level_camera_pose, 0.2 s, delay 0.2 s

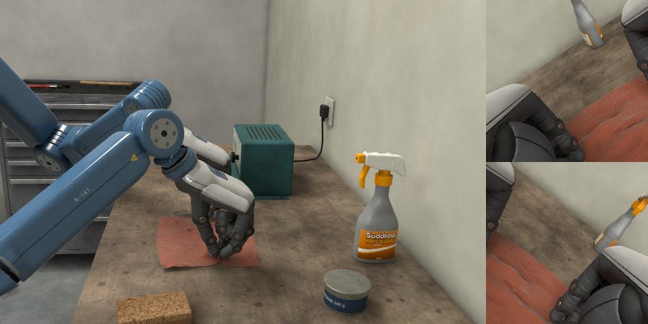R -28 435 836, 0 100 6, 96 -2 28, 0, tips 21 55 177, 34 71 179, 9 73 177, -14 58 82, -31 59 74. L -65 435 1017, 4 100 -6, -99 3 -15, 0, tips 22 -59 176, 34 -69 178, 9 -69 176, -14 -58 82, -30 -59 75. Camera 469, 1 30 95, 100 -4 0
R493609459500600506596498528000t500500500i500500500m500500500r500500500l500500500 L484609504504600494401503485000t500500500i500500500m500500500r500500500l500500500

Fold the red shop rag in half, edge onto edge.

R494605459503600506596495528000t501516494i497491497m499494497r500502498l500500499 L485605505508600495401507485000t501488496i498505498m500503499r500497497l500499498
